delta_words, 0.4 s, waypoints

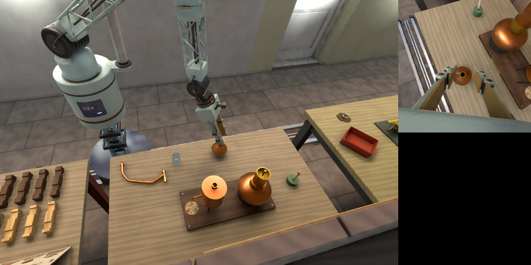R 164 863 678, 42 90 -15, -31 -1 -95, 53. Base. Camera 1027, 4 78 63, 100 -5 0

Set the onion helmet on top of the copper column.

R left 2 down 46 away 4 tipaway 1 open 1 B500500500
